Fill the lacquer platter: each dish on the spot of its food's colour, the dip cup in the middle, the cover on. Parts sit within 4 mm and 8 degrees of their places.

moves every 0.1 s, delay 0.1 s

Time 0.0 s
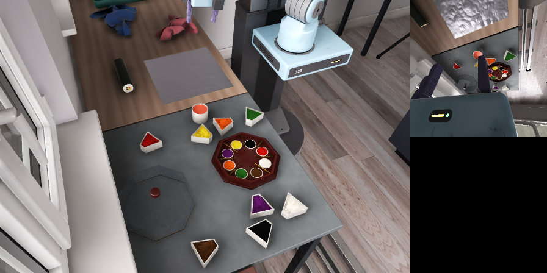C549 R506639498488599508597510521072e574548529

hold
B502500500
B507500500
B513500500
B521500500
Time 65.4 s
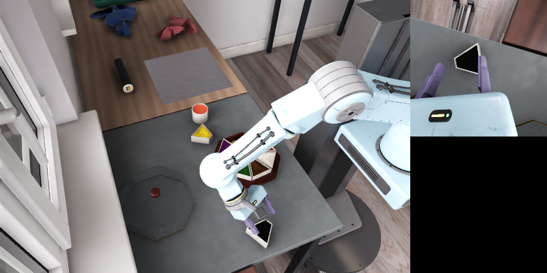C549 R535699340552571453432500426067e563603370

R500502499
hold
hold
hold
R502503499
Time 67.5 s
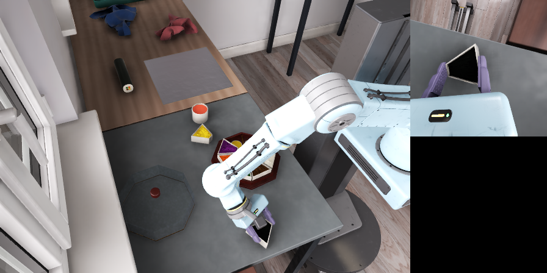C549 R536708339552570452431500427057e561609369

R500500500500500500504
hold
hold
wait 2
R500495500
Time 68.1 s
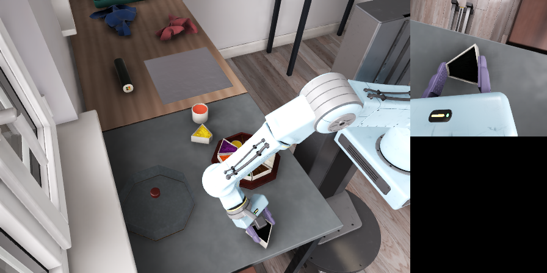C549 R536708339552570452431500427057e561609369

R500489502500502500500
R498482506500507500500
R497478511500512500500
R496476517499516500500
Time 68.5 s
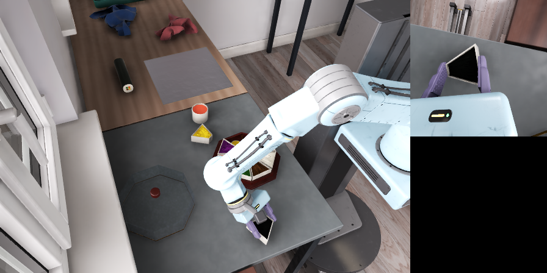C549 R536701341547571447425500434057e563602372

R496478521499518500500
R496484523500518500500
R497490523500518500500
R496495523500519500500
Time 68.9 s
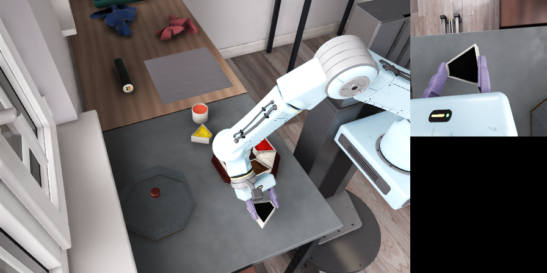C549 R534694351530570436410500457057e567592380

R496498524500519500500
R497500524500518500500e503491520
R498500524500518500500
R498499524500518500500
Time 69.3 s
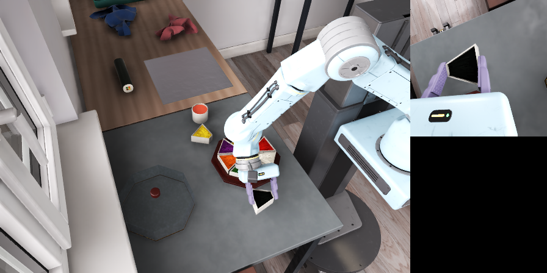C549 R533694362511570430401500485057e568588389

R499500524500518500500
R499500525500518500500
R499500525500519500500
R499500524500519500500
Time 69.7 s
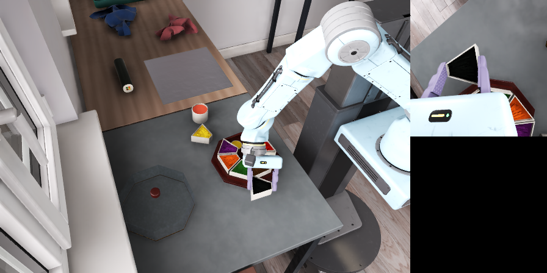C549 R533694372491570430401500513057e570585395

R499499524499518500500
R500499524499518500500
R500500524500518500500
R501500524500519500500
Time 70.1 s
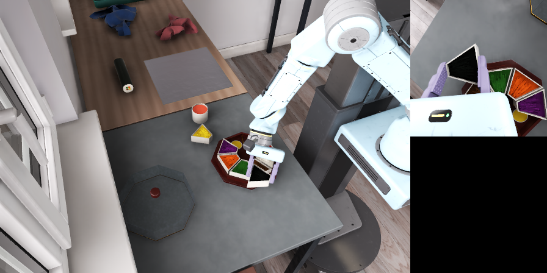C549 R532694383472570434408500540057e572582401

R501500524500519500500
R501499524500518500500
R501499524500518500500
R502500524500519500500
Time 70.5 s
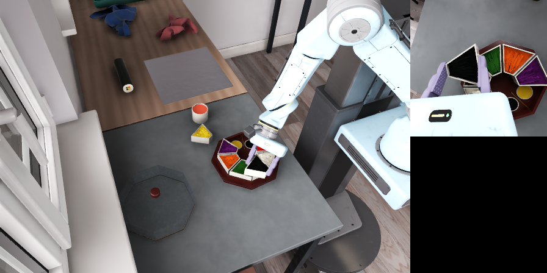C549 R533694394454570445423500564057e574580405

R502500523500518500500
R502500522500518500500
R502499523500519500500
R503499523500519500500
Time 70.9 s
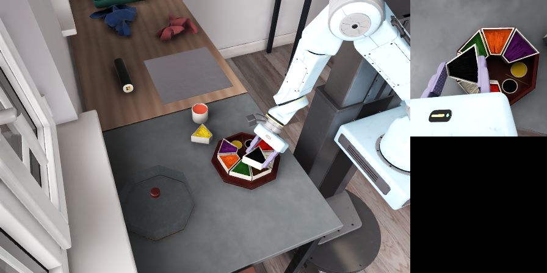C549 R534694404441570460445500583057e575579407

R503500523500518500500e502498506
R503500522500518500500
R504500522500519500500
R504500521500518500500
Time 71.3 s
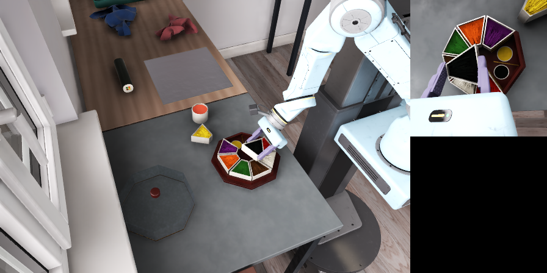C549 R535694414432570479470501596057e576578408

R504500521500518500500
R504500520500518501500
R504500519500519501500
R503500520500519500500e500500498
